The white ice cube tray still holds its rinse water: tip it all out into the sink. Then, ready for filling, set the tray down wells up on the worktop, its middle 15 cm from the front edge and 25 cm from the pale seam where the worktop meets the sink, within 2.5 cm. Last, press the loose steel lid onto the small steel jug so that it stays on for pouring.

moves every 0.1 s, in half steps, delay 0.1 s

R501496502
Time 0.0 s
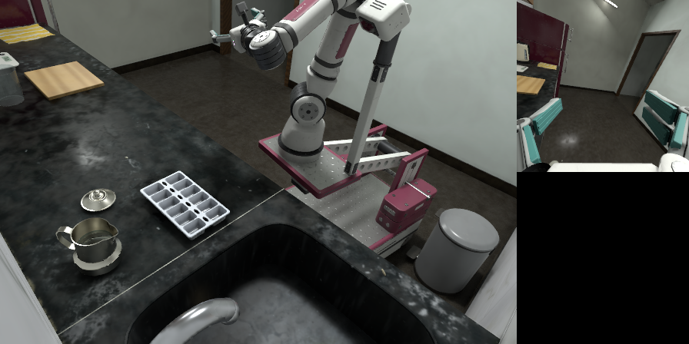C539 R488580511462507592587469538120e572545511

R500498500
R492504496499496496500
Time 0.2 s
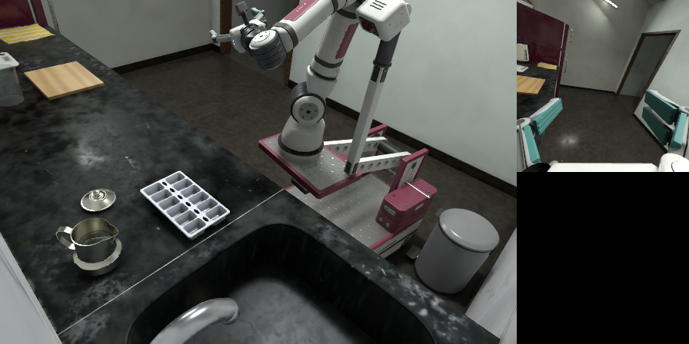C539 R488579511462507592587469538120e572545511

R480514490499492492500
R466524480502486487500e471496497
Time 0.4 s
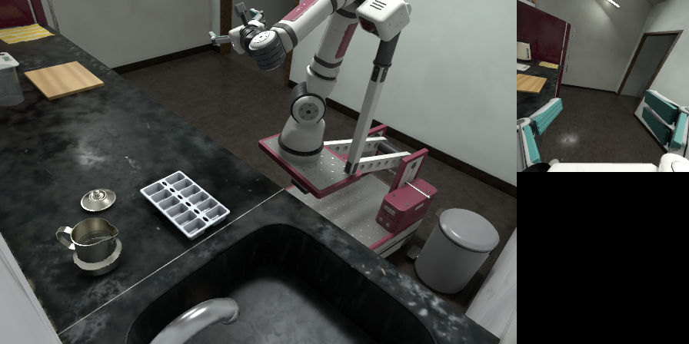C539 R486581510460508591585466540120e569544511

R454536472502480480500e464494494
R444548462500476475500e452494496
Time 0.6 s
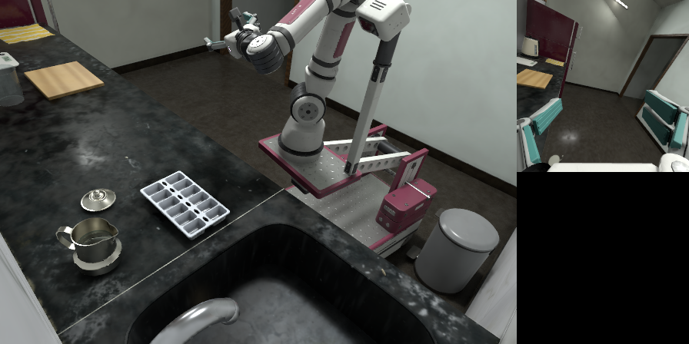C539 R481585507454510588580460546120e565544511

R437560452498470469500e441494500
R433572443494464466500e434496504
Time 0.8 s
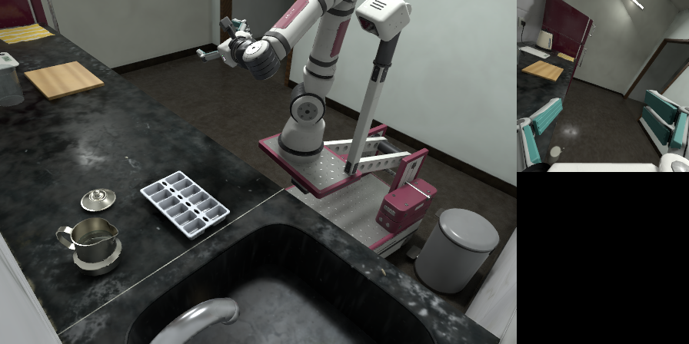C539 R476590503449515585572454552120e562543510

R436582433493460462500e429498508
R439592422492456458500e421500511
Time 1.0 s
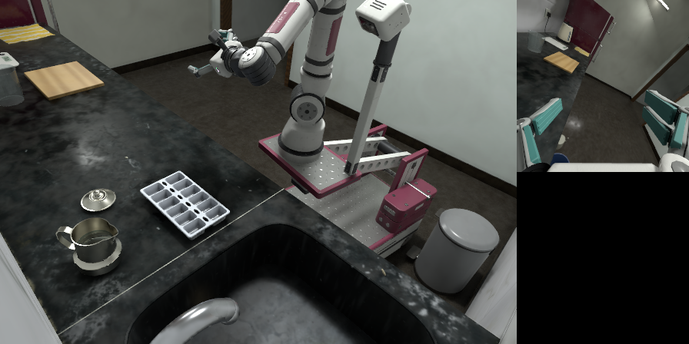C539 R469599496441524577558446561120e554543511

R447596415488454460500e419504516
R459596406484450459500e419508522
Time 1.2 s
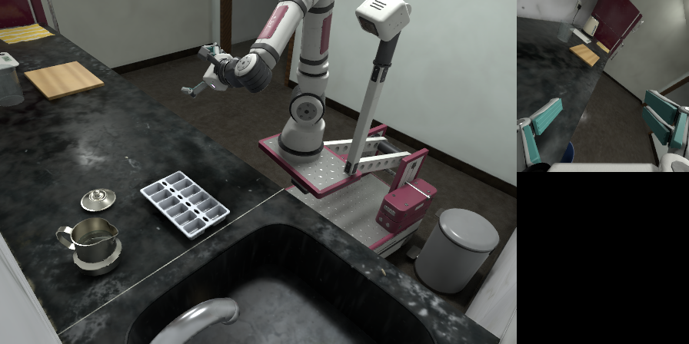C539 R463609487434535566538440571120e545543512

R471592400481448458500e421512530
R484582395477446459500e422518536
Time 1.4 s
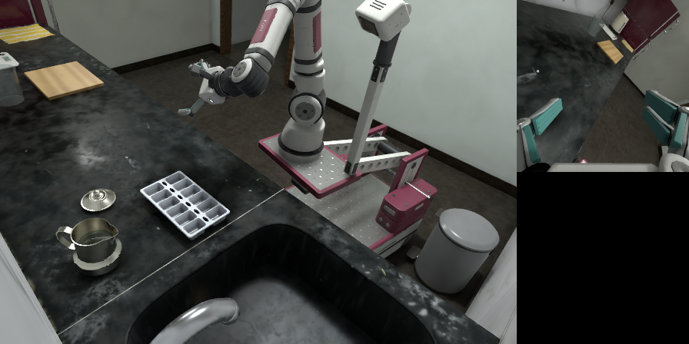C539 R459620477430550551515441579120e535544514

R496572391472446463500e422522542
R508552391470448468500e426526547
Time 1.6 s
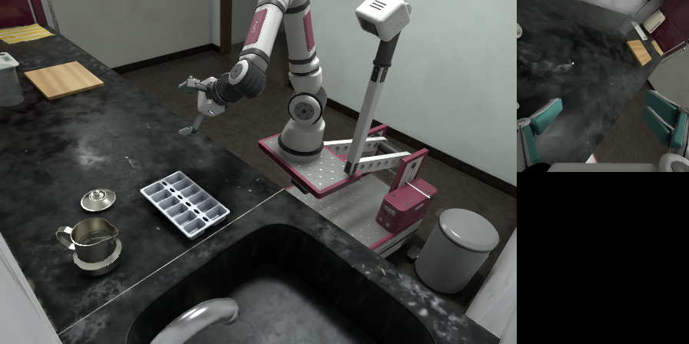C539 R457631462431567527485450585120e521547520

R518534394469450471500e429528551
R523514403466452476500e434532553
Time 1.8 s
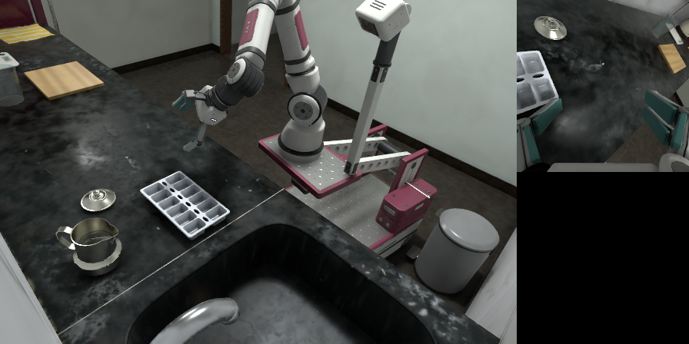C539 R459634454434574512469459586120e517549522

R526496412466456480500e441534555
R526484423468462486500e448534552
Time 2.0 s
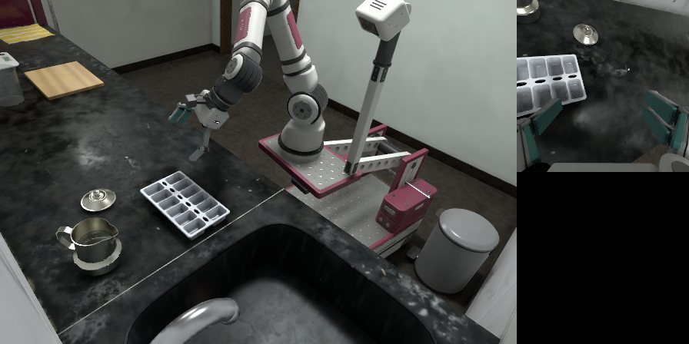C539 R461635443440580492452473583120e510552528

R524474434471466489500
R523468445471472491500
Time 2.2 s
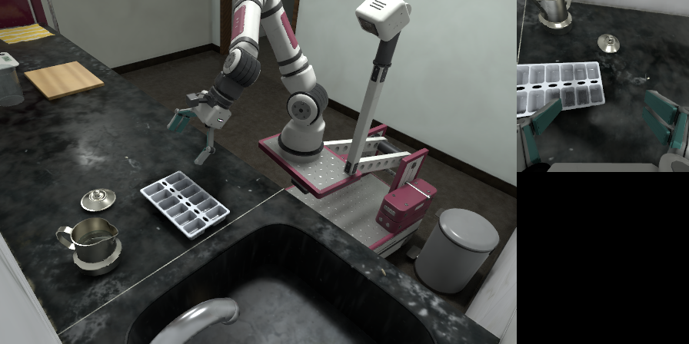C539 R465633434448581472438487577120e502557535

R518466460476478493500
R513470472482482498500
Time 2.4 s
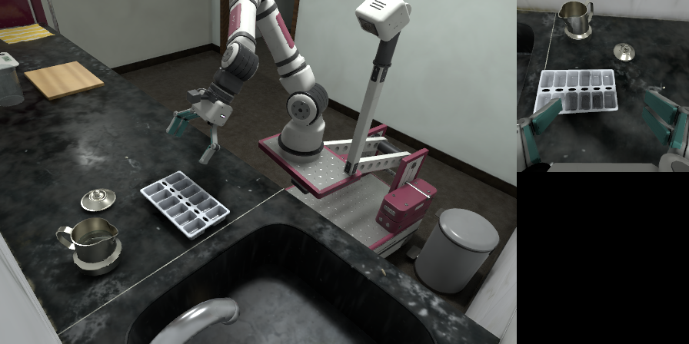C539 R467629429453579460431495572120e499560539

R509478484487488498500
R507488491
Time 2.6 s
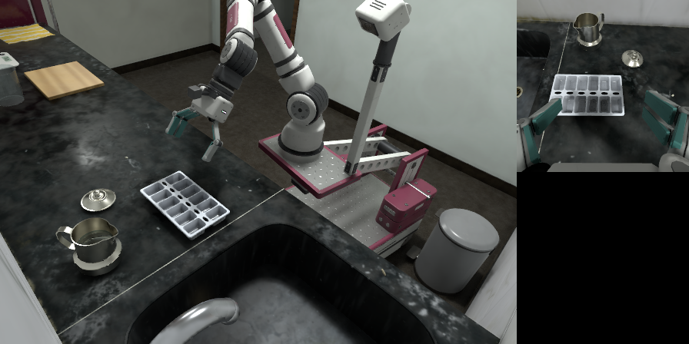C539 R467628427455577455428498569120e498561540

R504494499
hold
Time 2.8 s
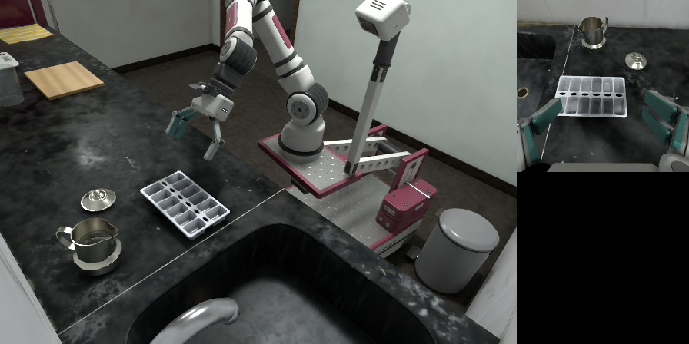C539 R468627427456577454427500569120e497562541

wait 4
R503494501
hold
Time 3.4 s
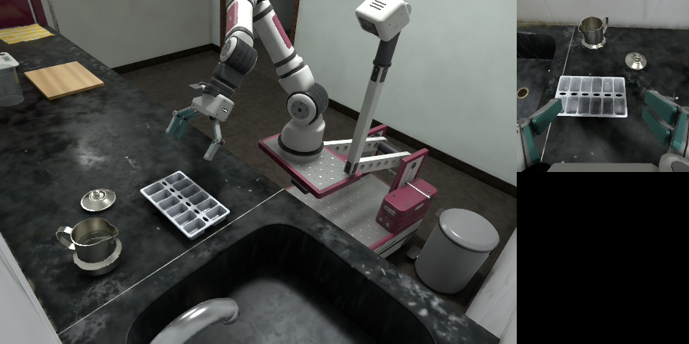C539 R468627427456577454427500569120e497562541

hold
hold
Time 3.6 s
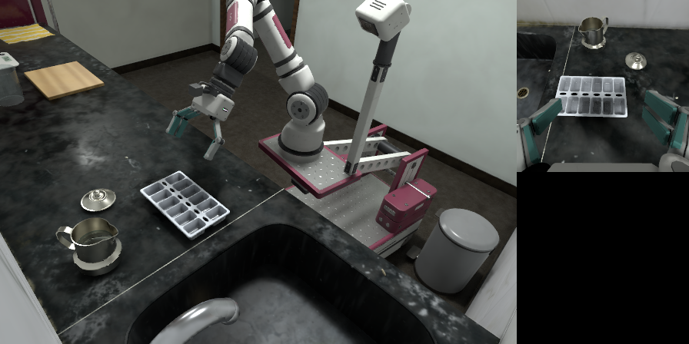C539 R468627427456577454427500569120e497562541

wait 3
R497508503498500501495
R489524506498500501484
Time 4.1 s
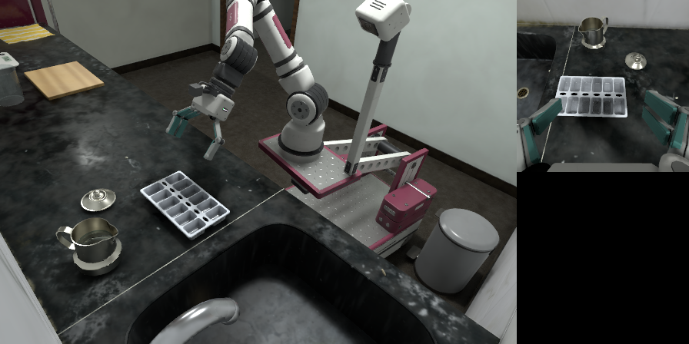C539 R468627427456577453427500569120e497562541

R481544507
R477556506500502500485
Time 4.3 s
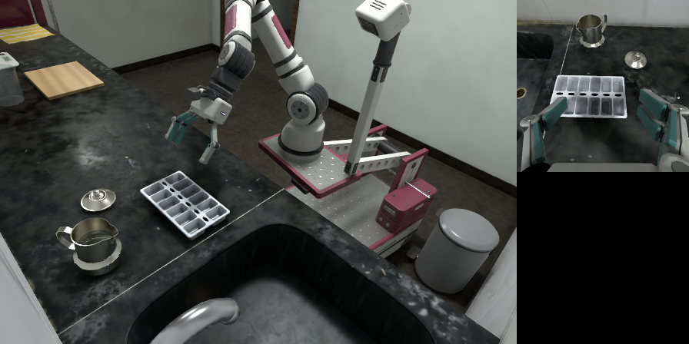C539 R466631427456576453427500569104e496562541

R477562508
R477558508500502500495
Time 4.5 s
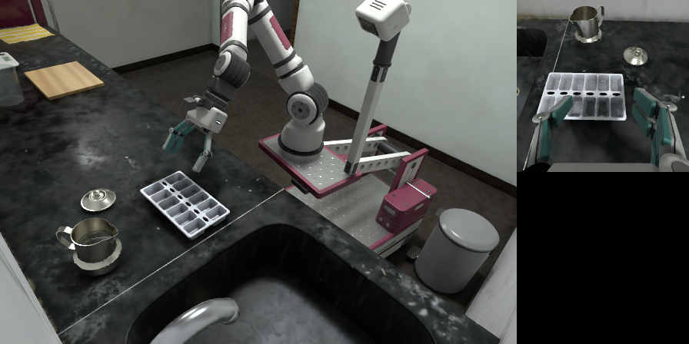C539 R463638428456577453428500569094e495563540

R481546507
R487530505
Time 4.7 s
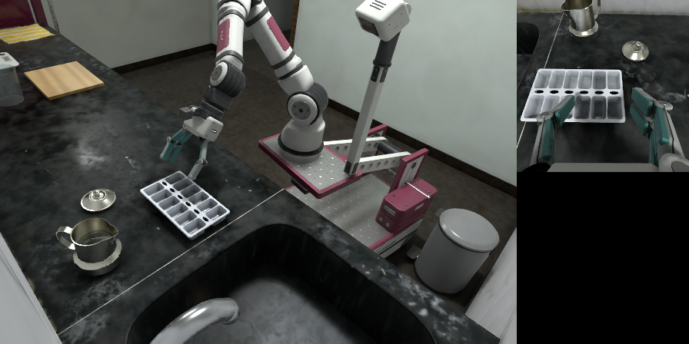C539 R460644428455577454428500570090e493564539

hold
R501500502
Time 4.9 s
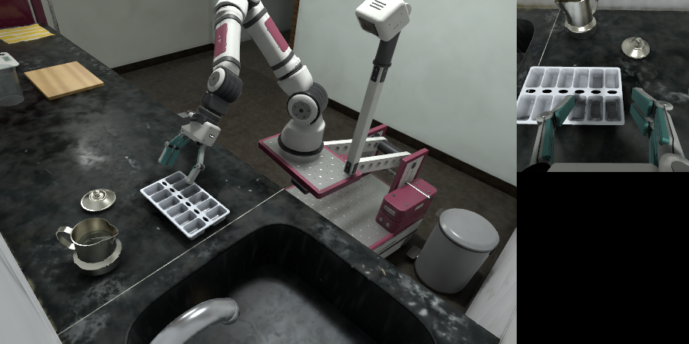C539 R459647429455577454428500570090e491565538

hold
hold
hold
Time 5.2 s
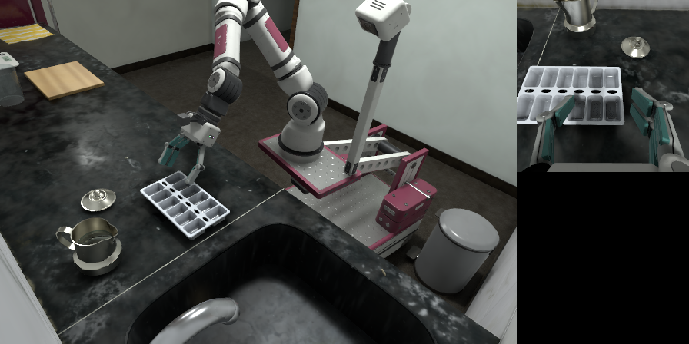C539 R459647429455577454428500570090e491565538

R500508500
R498520501
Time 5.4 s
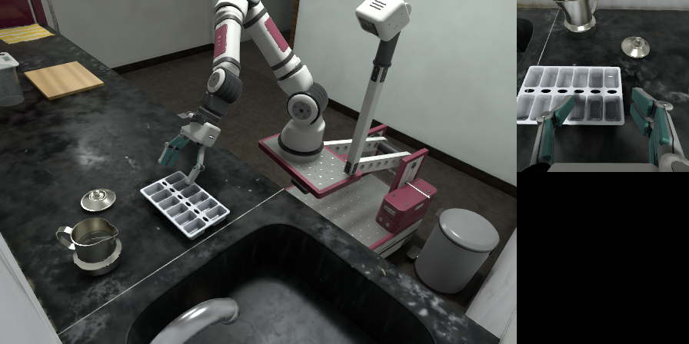C539 R459648429455577454429500570090e491565537

R500528500e481514490
R503528501e480516490
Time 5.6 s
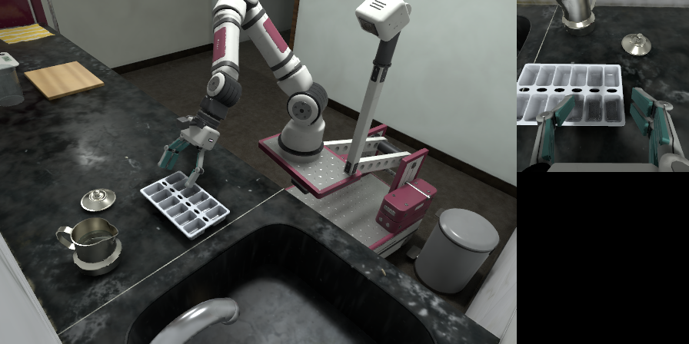C539 R459651429455577454429500570090e490566537

R503524501500502500500e483512493
R503518501
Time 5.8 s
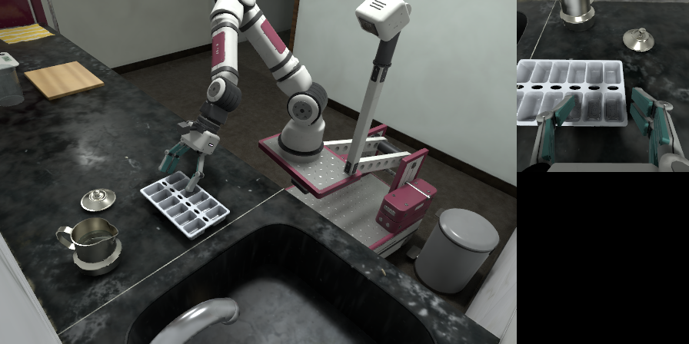C539 R459655429455576454429500570090e487568535

R501514502
R501510502
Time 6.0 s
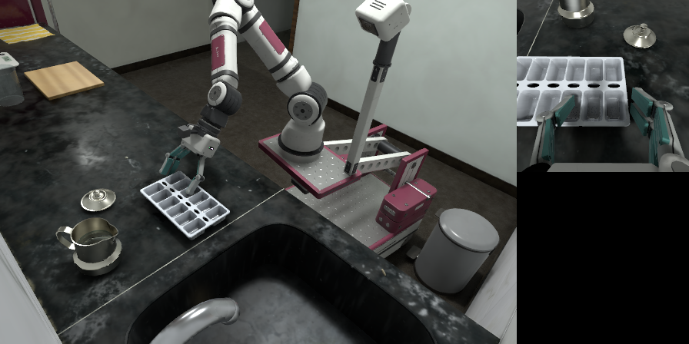C539 R459656429455577454429500571090e486569535

R503504501
hold
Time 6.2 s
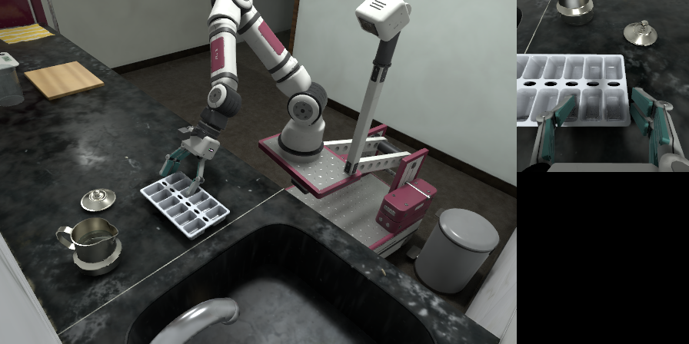C539 R459658429455577454429500570090e485569535

hold
R500496500500500500490
hold
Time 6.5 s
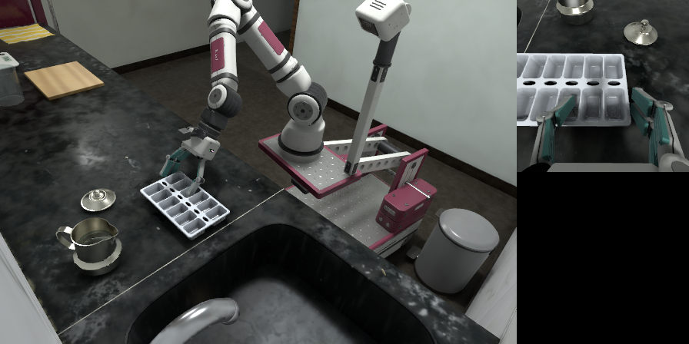C539 R459658429455577454429500570090e485569534

R503496501
R503496501
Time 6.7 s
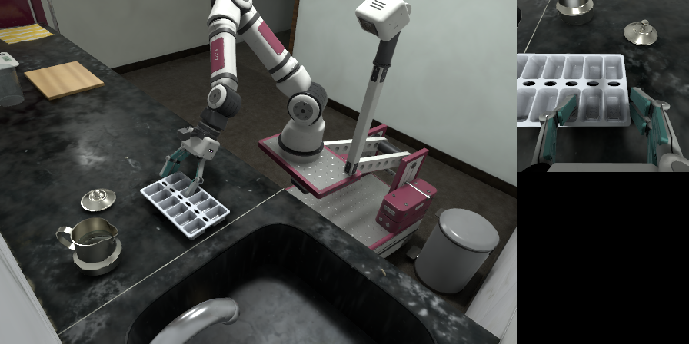C539 R459658429455577454429500570080e485569534

hold
R500496500500500500487
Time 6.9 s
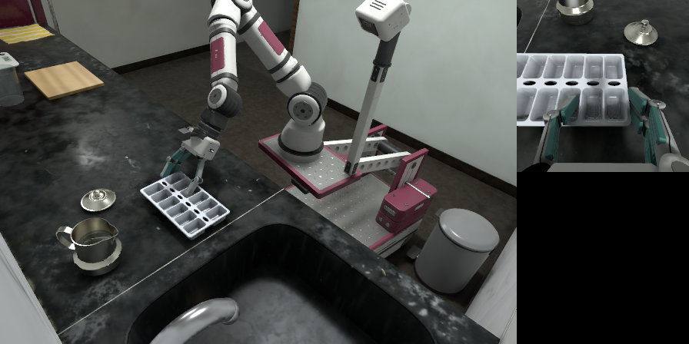C539 R459658429455577454429500570080e485569534

hold
R503496501
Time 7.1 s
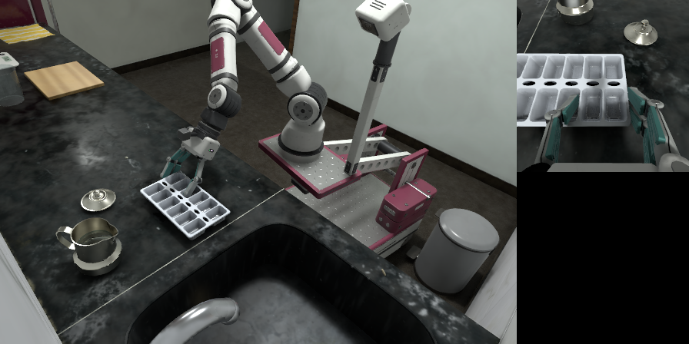C539 R459658429455577454429500571076e485569534

hold
hold
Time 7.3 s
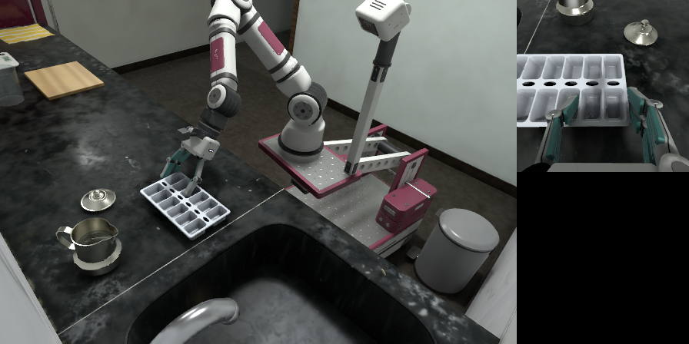C539 R459658429455577454429501571075e485569534

hold
hold
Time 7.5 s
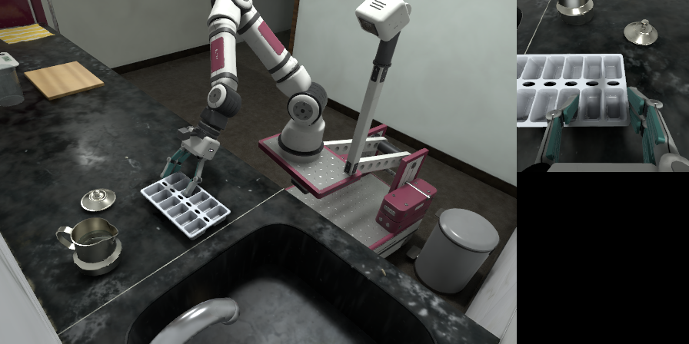C539 R459658429455577454429501571075e485569535

R501488502
R501478502
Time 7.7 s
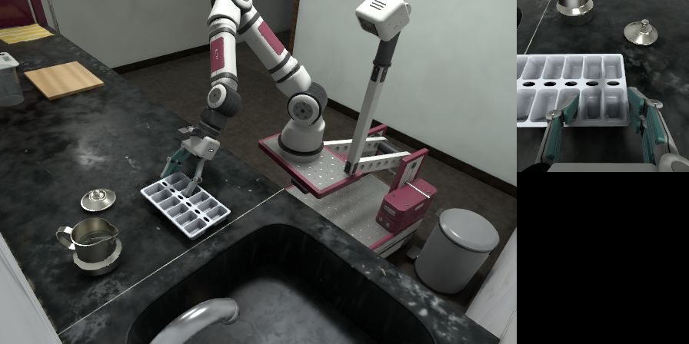C539 R459658429455577454429501571075e486569535

R503470501501500502500
R502468499
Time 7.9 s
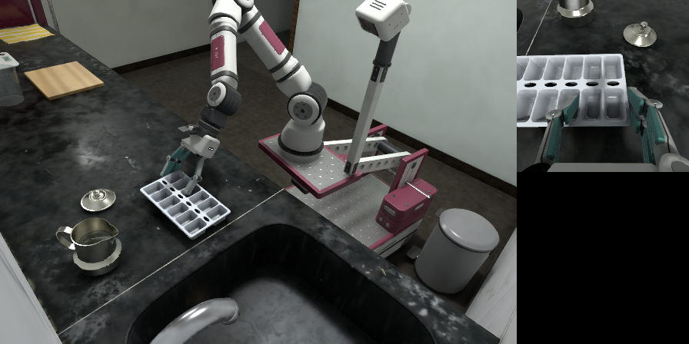C539 R459655429455577454429500570075e488567535

R500472500498500501490
R501476502
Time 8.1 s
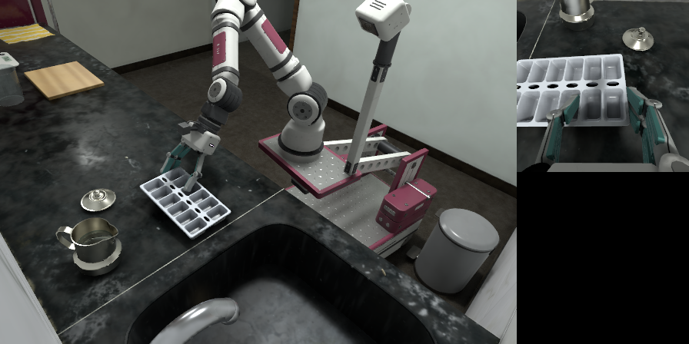C539 R459653429455577455429500570074e489566535

hold
hold
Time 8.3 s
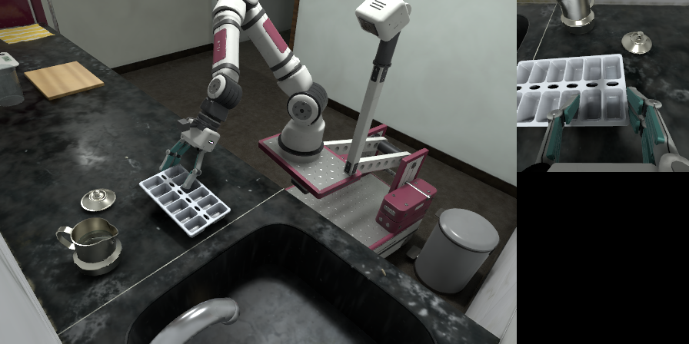C539 R459651429455576454429500570074e490566536

R502496499
hold
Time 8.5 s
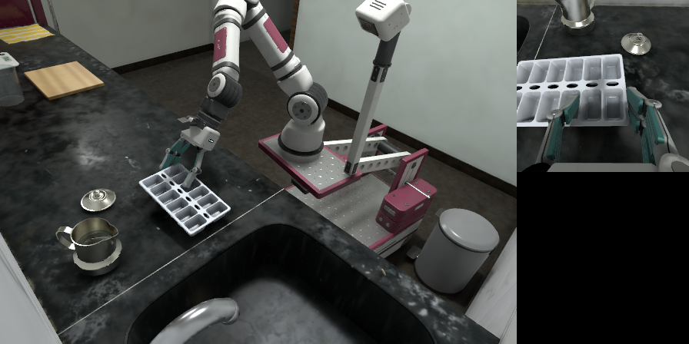C539 R459650429455576454429500570073e490566536

hold
hold
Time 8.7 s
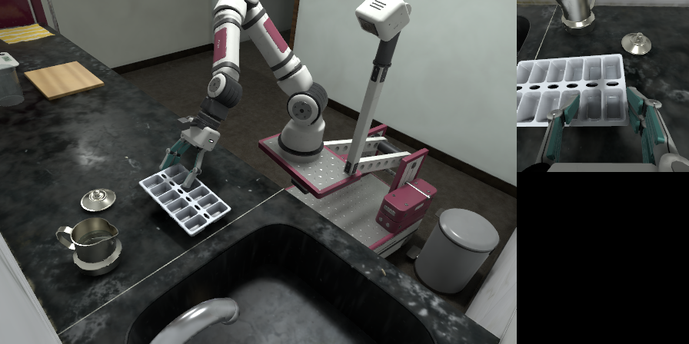C539 R459650429455576454429500570073e490566536

hold
hold
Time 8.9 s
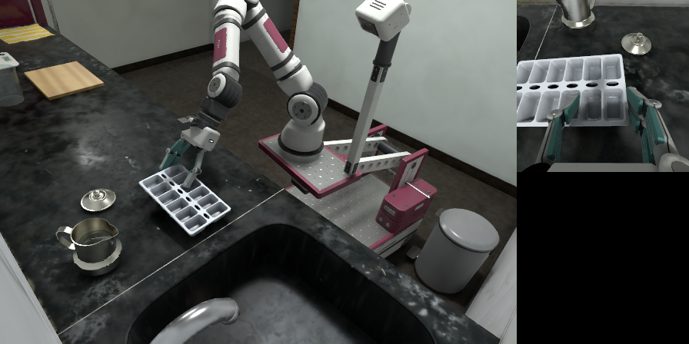C539 R459650429455576454429500570073e490566536

R508486493
R515476482e502496489
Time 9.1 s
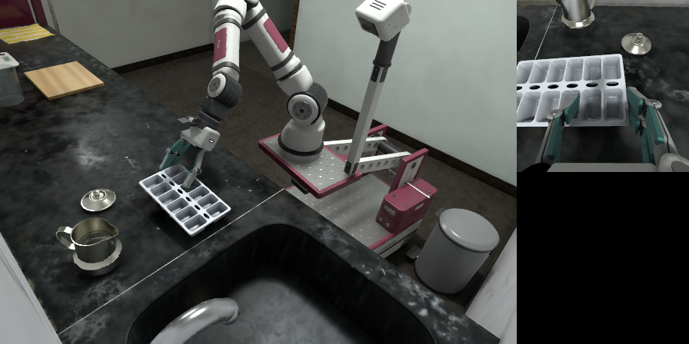C539 R459650429455576454429500570073e490566536

R525466470e505492479
R532462459500498500500e506490468
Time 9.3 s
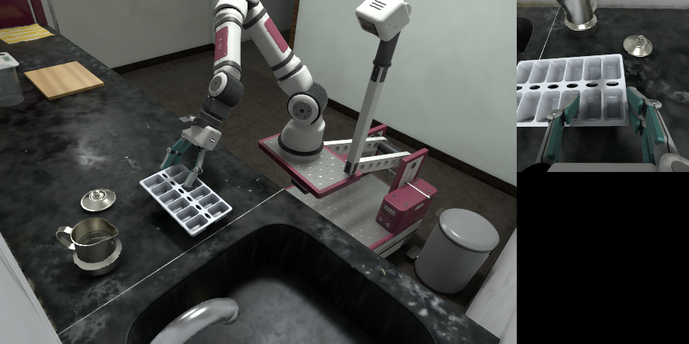C539 R460648427455576454429500570073e491565535

R540464446500494500500e504490456
R547472435498492501500e498494448
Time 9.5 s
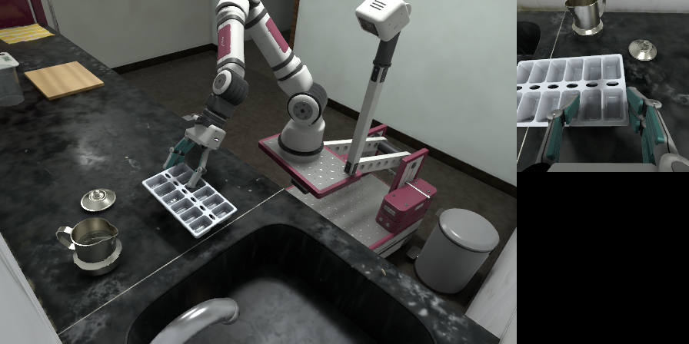C539 R465644421455577454428500570073e492563529

R552482424498490501500e495500438
R552490420498488501500e491506431
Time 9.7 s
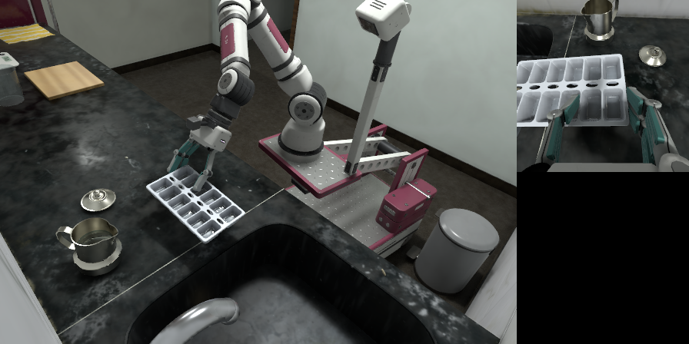C539 R469642415456577453427500568073e492563526

R552494420498488501500e488512430
R554494419498488501500e489514427
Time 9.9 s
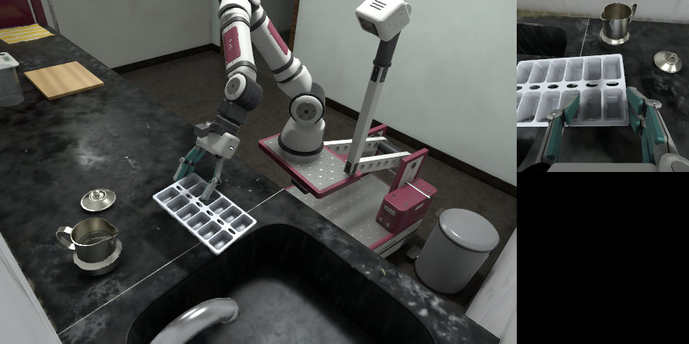C539 R474641406458576451424500565073e491563518

R554494419498486501500e491516427
R554494419498486501500e492518429
